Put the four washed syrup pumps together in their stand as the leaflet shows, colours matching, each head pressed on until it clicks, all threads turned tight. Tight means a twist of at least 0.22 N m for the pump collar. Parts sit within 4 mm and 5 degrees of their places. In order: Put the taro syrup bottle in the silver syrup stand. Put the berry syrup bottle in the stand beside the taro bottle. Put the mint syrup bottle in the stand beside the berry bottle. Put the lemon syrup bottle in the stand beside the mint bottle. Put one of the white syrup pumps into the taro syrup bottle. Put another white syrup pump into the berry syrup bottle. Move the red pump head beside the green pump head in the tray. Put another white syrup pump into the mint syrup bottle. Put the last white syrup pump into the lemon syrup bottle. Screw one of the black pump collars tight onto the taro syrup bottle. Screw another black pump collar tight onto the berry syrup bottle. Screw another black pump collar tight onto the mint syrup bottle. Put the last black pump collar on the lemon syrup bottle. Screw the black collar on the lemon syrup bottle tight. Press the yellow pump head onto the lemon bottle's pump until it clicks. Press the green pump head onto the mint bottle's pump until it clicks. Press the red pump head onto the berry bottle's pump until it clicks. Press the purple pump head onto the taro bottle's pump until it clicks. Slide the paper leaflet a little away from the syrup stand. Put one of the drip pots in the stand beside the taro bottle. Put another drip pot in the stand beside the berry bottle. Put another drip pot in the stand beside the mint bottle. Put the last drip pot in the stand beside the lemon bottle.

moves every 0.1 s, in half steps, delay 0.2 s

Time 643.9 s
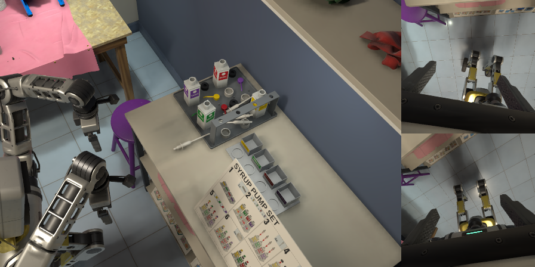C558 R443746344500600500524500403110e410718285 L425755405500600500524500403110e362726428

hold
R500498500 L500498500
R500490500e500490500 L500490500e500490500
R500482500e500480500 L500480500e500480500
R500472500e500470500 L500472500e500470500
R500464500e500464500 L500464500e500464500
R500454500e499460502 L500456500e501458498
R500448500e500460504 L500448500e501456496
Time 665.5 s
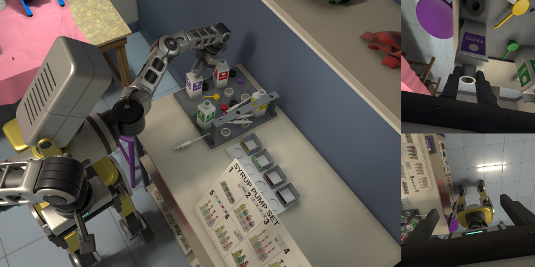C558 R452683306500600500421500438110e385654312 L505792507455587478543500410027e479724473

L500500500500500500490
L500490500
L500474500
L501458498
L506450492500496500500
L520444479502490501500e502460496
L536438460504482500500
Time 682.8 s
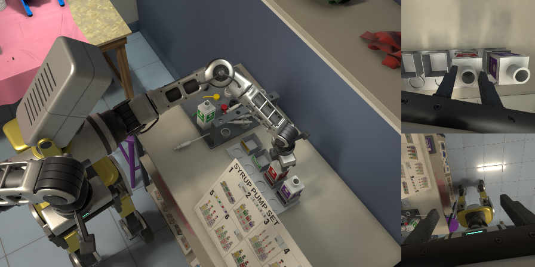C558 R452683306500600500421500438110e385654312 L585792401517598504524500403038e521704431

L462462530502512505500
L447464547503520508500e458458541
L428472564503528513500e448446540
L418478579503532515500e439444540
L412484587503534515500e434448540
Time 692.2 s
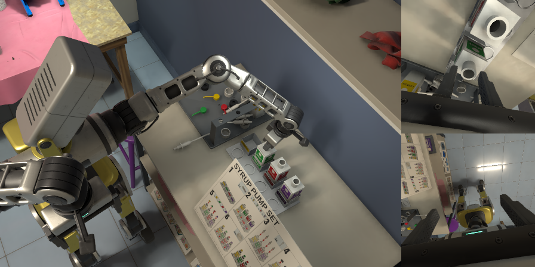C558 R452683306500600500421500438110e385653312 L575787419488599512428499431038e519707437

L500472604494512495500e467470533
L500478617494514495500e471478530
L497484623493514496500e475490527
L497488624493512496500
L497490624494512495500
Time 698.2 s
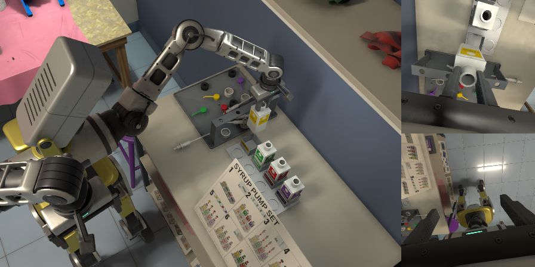C558 R452682306500600500421500438110e385654312 L566767442500600500413500451027e499686450

L497534492
L499518497
hold
L500500500
hold
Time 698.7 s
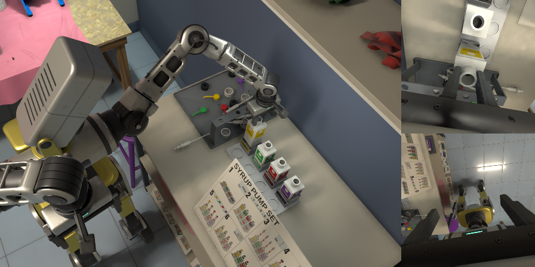C558 R452683306500600500421500438110e385654312 L564778437500600500412500452027e502689449

L500502500
L502514501
L503530499
L503544499
L500550500e518520496
L500544500e516518495
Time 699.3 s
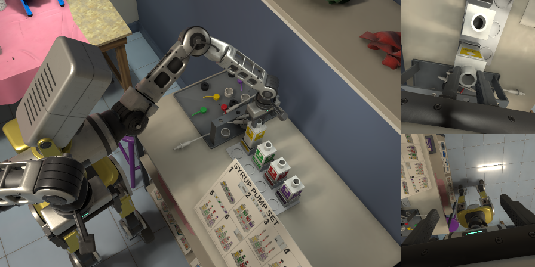C558 R452682306500600500421500438110e385654312 L565782437500600500412500452027e503691450

L500536500e513516497
L500528500
L499522502
hold
L500504500
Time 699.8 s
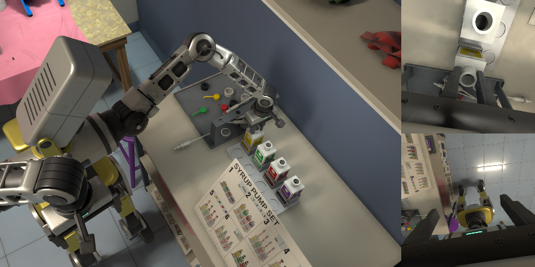C558 R452683306500600500421500438110e385653312 L565792437500600500412500452027e506696449

L500504500500500500500
hold
hold
Le495510509
Le491518518
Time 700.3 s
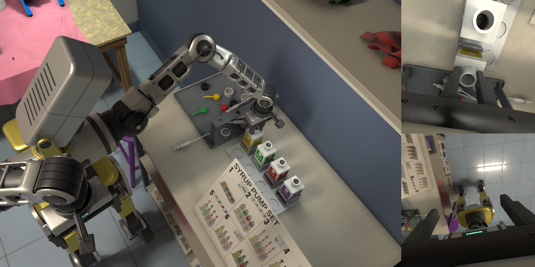C558 R452683306500600500421500438110e385653312 L565793437500600500412500452027e507697449

Le488524523
Le488526523
Le490524520
Le490526520
Le491528518
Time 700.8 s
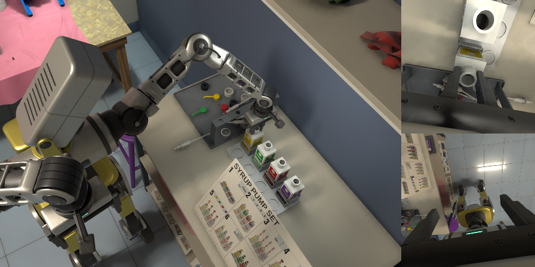C558 R452683306500600500421500438110e385654312 L565793437500600500412500452027e505701453

Le492528516
Le493526514
Le493528514
Le491526513
Le492526512
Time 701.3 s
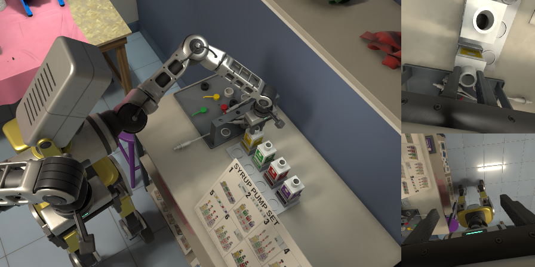C558 R452683306500600500421500438110e385654312 L565793437500600500412500452027e502708458

Le492530512
Le495530509
Le494524508
hold
hold
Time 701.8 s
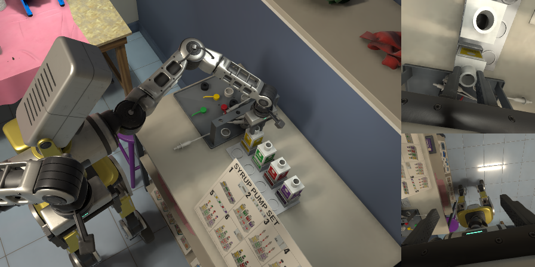C558 R452682306500600500421500438110e385654312 L565793437500600500412500452027e500715461

L500500500
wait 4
L500500500500500500512
hold
hold
hold
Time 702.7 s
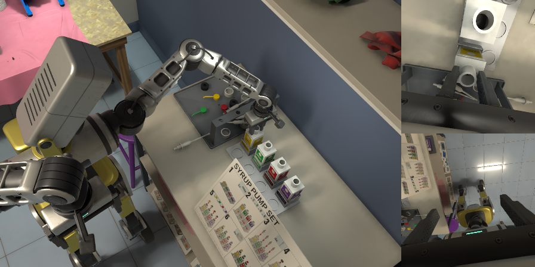C558 R452682306500600500421500438110e385654312 L565793437500600500412500452039e500717461

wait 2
L500494500
L500480500
L496468503497498501500
L494464508497496501500
L485464524492488503500
L473468544485480503500
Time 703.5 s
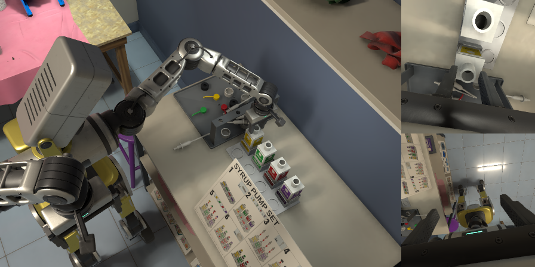C558 R452683306500600500421500438110e385654312 L564789437500600499412500452039e499716462

L458480568477470506500
L447494585471460508500
L444510590466454509500
L444526590463454510500e442532526
L448548583463452510500
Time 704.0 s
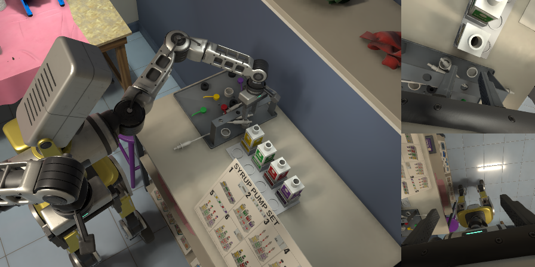C558 R452682306500600500421500438110e385654312 L556783451498599483426487435039e487714469

L454570571463452510500
L468580553464454508500
L479582536467458508500
L487574520475466505500
L493558510485476503500
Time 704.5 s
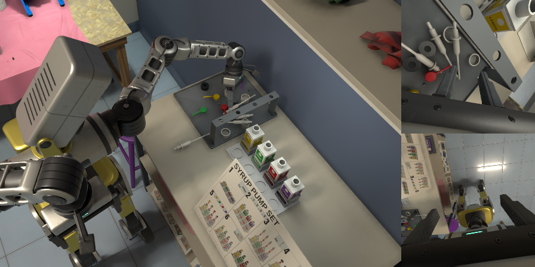C558 R452683306500600500421500438110e385653312 L543797471505587450461456419039e477728473

L496542498492486503500
L501532489
L502522488
hold
hold
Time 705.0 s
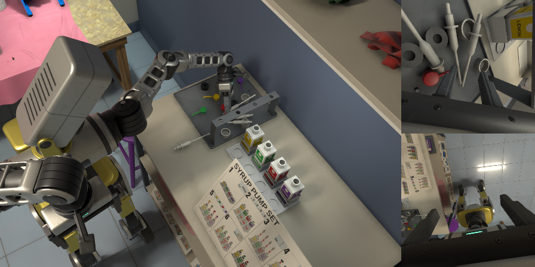C558 R452682306500600500421500438110e385653312 L542811473513579440479443421039e478740471

L500500500
hold
L501506494500500500475
L504518484
L506528476
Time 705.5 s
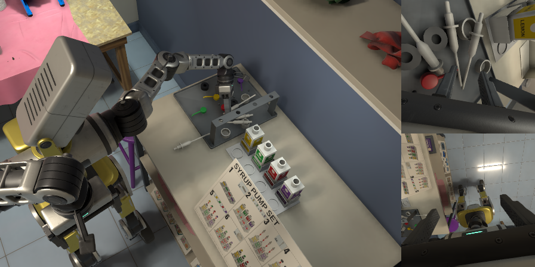C558 R452682306500600500421500438110e385653312 L542813472513579440479444420039e478741470

L508534472
L507532474
L506526480
L502516488
L501508494
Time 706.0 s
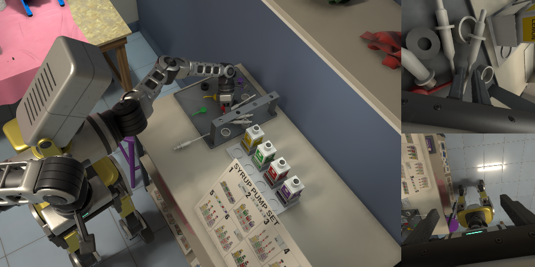C558 R452682306500600500421500438110e385653312 L543820466513579440479443420014e478745469

hold
hold
hold
L500500500500500500486
hold
hold
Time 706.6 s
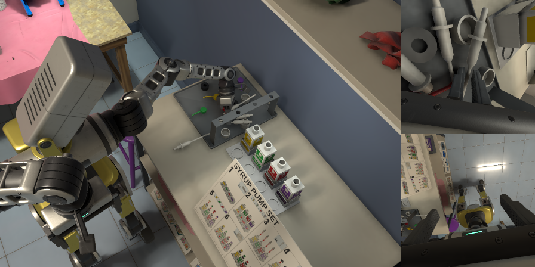C558 R452683306500600500421500438110e385653312 L544822464513579440479443420014e478746469

hold
hold
hold
L499492502
L499478502
L491466500503500504500
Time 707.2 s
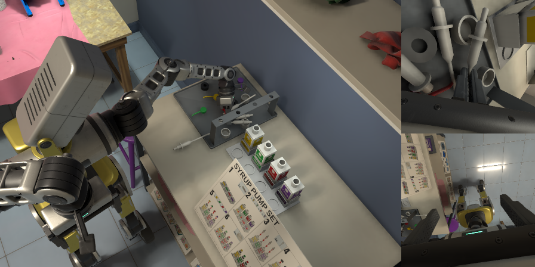C558 R452683306500600500421500438110e385653312 L544822464513579440479443420005e478746469

L479460498508500511500
L457456496516500522500
L435450491527502534500
L415448485535502545500
L407452479540502550500
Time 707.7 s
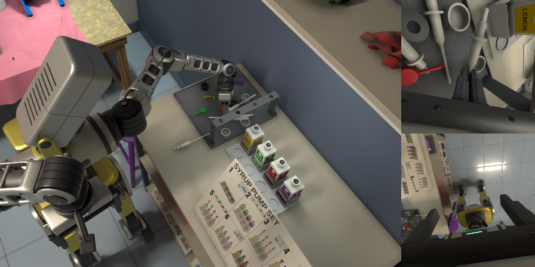C558 R452683306500600500421500438110e385653312 L537812464503585448485449415005e474736473

L403460475543502552500
L398464470545504552500
L398474458542504549500e528436481
L398486445541504539500e527458482
L413504428532504521500
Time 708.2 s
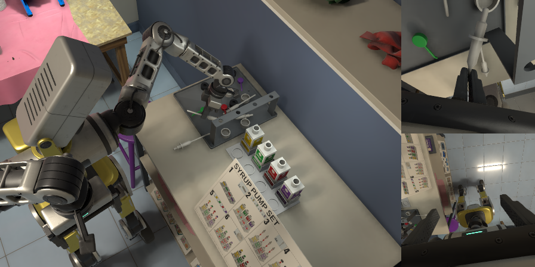C558 R452683306500600500421500438110e385653312 L511800457462591484499482402005e474710473

L439522412520506497500
L465540403508506475500
L483552394501508460500e522512496
L494556393495508453500e531526496
L502552400491506452500e540538492
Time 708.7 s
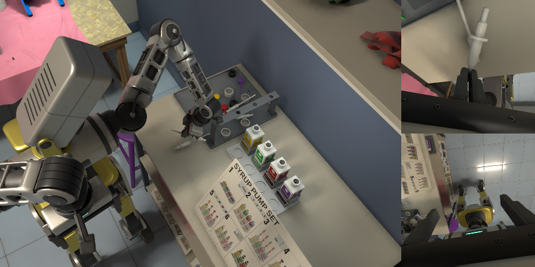C558 R452683306500600500421500438110e385654312 L494806436461592506495504400005e480703469

L505546417490504459500
L505538437492504467500
L506532458494502477500
L504530479497500487500
L503524495
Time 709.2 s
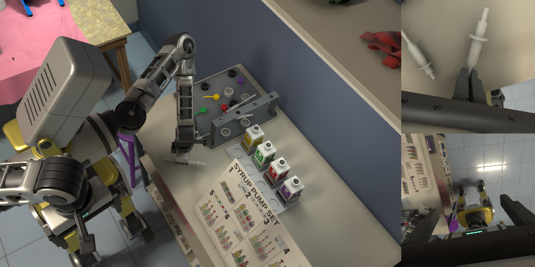C558 R452682306500600500421500438110e385654312 L494818414496600501490500401005e491713466

hold
hold
L500500500
hold
hold
L500512500e516500490
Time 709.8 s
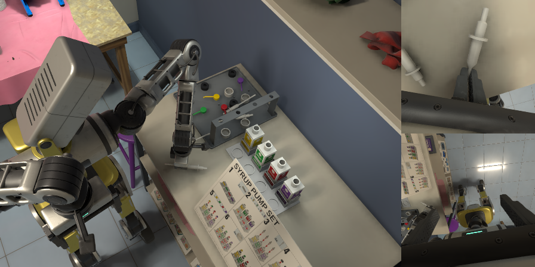C558 R452683306500600500421500438110e385654312 L494822412500600500490500401005e496717464

L500520500e524506483
L500516500e517506489
Le506500497
hold
L500502500500502500500
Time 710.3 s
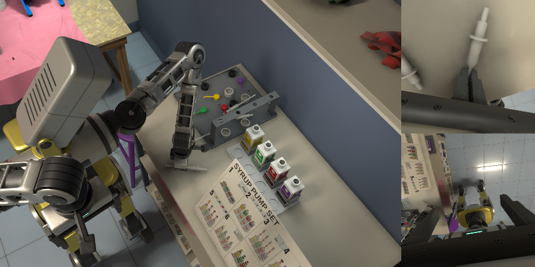C558 R452683306500600500421500438110e385654312 L494825412500600500490500400005e499718462

hold
L500502500500500500500
hold
hold
L500500500499500502523
hold
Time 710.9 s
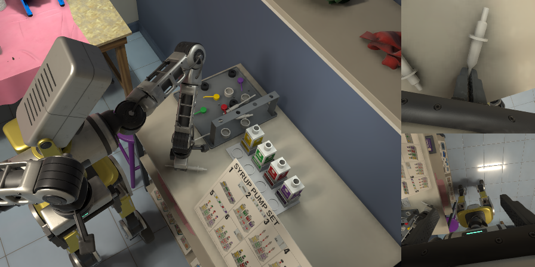C558 R452682306500600500421500438110e385654312 L495825412501600500490500401005e500718461

hold
hold
hold
hold
L500498500
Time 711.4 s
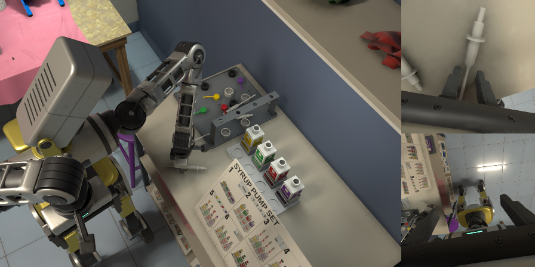C558 R452682306500600500421500438110e385654312 L495825412500600500490500401028e500718462

L500486500
L500472500
L503466499501500503500
L511466501503500508500
L530468499503500520500
L548470498505500530500
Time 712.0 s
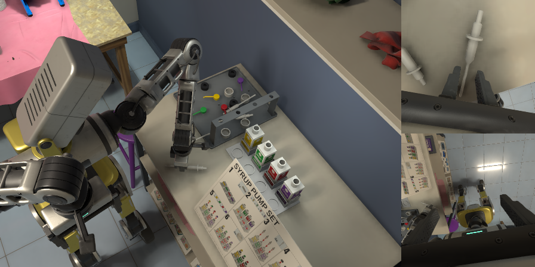C558 R452682306500600500421500438110e385654312 L495820412499600500490500401028e496715464

L564474495506500541500
L573480490506498550500
L576486488504498554500
L574490488503500555500
L561496491502500548500
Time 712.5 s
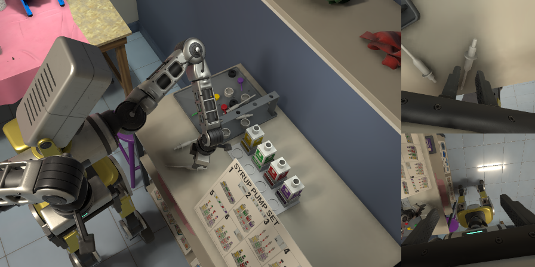C558 R452682306500600500421500438110e385654312 L509813411470595505490502401028e501715460

L547504493503500538500
L522512498504500522500
L497520501502500510500
L487518503
L492510503
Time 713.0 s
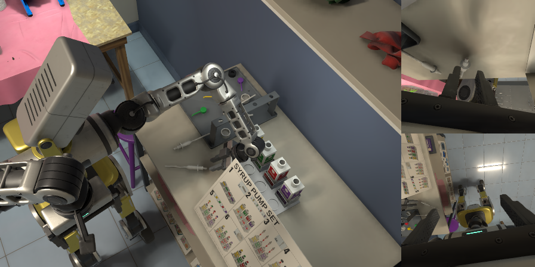C558 R452683306500600500421500438110e385654312 L523812409436576507490500401028e516726445

hold
hold
L499502502
L488510505501498498500
L478522509500496500500
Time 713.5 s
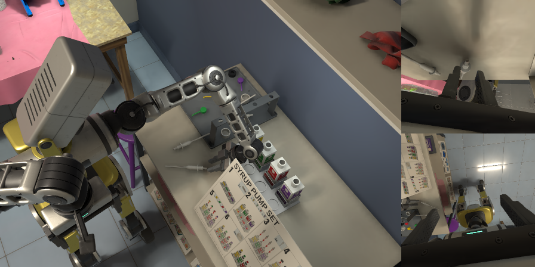C558 R452683306500600500421500438110e385654312 L521815409435576507490500401028e517727444

L470532509
L469534507
L474528502
L481522502
L488512501
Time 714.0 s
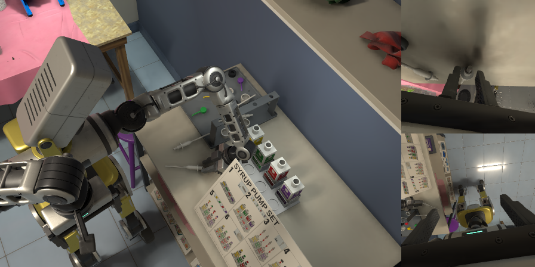C558 R452683306500600500421500438110e385654312 L514822411435576506491500400028e516727445

hold
L500500500
hold
L502500501500500500472
hold
L500500500
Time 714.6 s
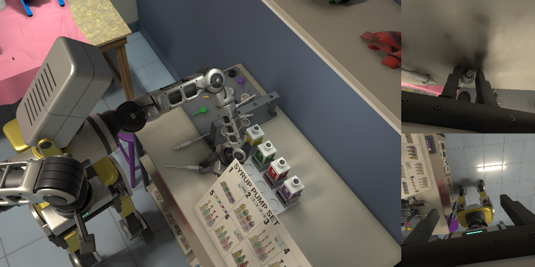C558 R452683306500600500421500438110e385654312 L513824411435576505491500400028e517728444

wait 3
L500498500
L500486500
L503470499499500497500
L517458498498498495500
L535452493497498489500
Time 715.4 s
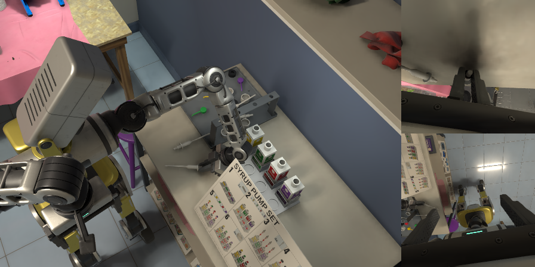C558 R452683306500600500421500438110e385654312 L513822411435576505491500400012e516727445

L559442490494500481500
L580432485491500473500
L595426482491498466500
L606424478489498460500e486494518
L609422473490502454500e488502514
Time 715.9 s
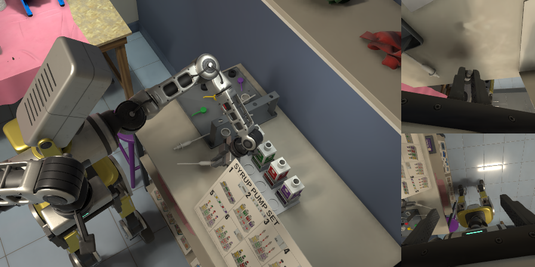C558 R452683306500600500421500438110e385654312 L527806409449586500492496400012e512722451

L606420469492504451500
L603416466493504449500
L601412462492504446500
L599408457494506443500
L597406456495506441500
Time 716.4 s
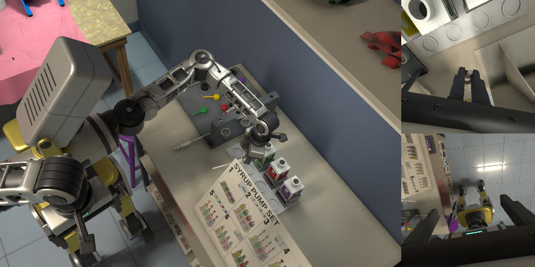C558 R452683306500600500421500438110e385654312 L556784401490599493487492401012e509721454

L597404456493508440500
L595404455493508440500
L592408457494506443500
L585418458494506447500
L572436465494506454500
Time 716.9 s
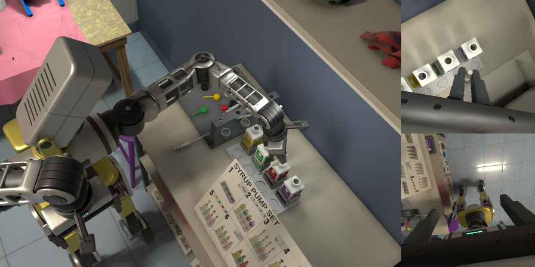C558 R452682306500600500421500438110e385654312 L581759389542590486477496403012e511721451

L555456472496504464500
L532486485498502478500
L513512493498502490500
L503516499
hold
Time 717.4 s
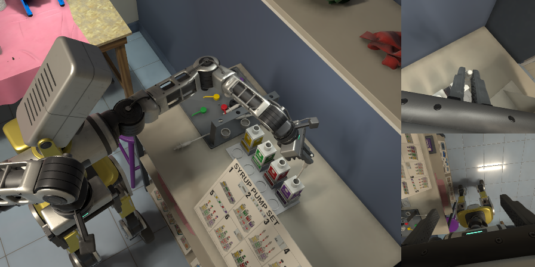C558 R452683306500600500421500438110e385654312 L596747382568571481473500404012e514722447

hold
L502518501
L502536501503500499500
L502556501
L500568500
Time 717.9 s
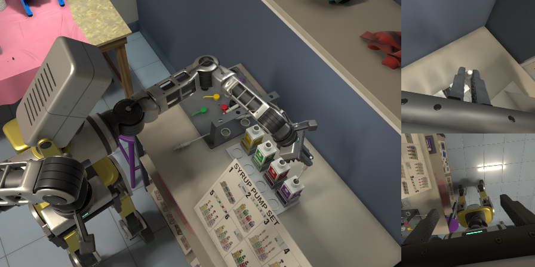C558 R452682306500600500421500438110e385654312 L596751382568571481472500404012e514722448

L500572500
L500568500
L500554500
L500538500
L498518499
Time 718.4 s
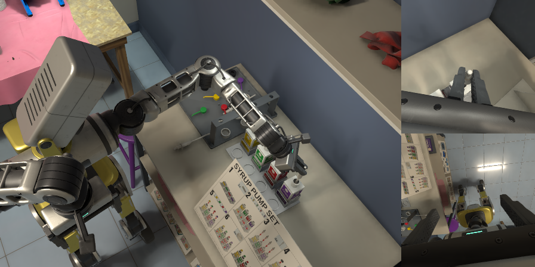C558 R452683306500600500421500438110e385654312 L597769382568571481472501404012e514722448

L498506499
hold
hold
L499514502
L499528502
L500540500
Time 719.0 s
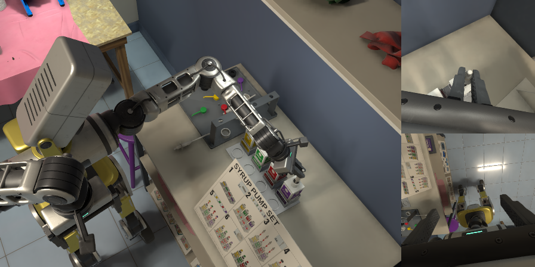C558 R452683306500600500421500438110e385654312 L596772382568571481472501404012e514722448

L501542498
L500538500
L500528500
L500522500
L500518500
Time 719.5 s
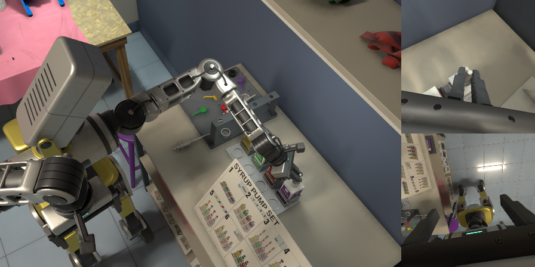C558 R452683306500600500421500438110e385654312 L597782382568571481472501404012e515723446

hold
hold
L500502500500500500511
hold
hold
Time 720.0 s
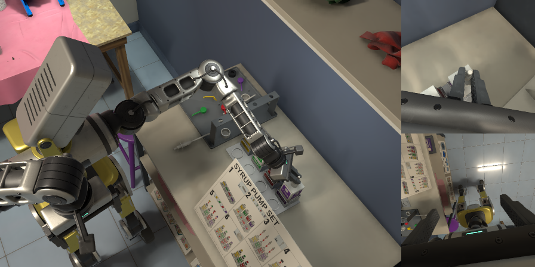C558 R452682306500600500421500438110e385654312 L597785382568571481472501404012e516724446

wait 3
L497498501
L489488503
L478478509
L468476515499502502500
L462480525497502505500e473486535
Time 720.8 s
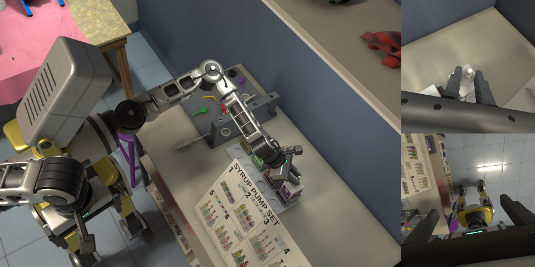C558 R452683306500600500421500438110e385654312 L596784382568571481472501404023e515723446

L450490544497500510500e458488546
L435504561497500514500e447482551
L418518572498494521500e436472555
L404526577497488528500
L395532572501480530500
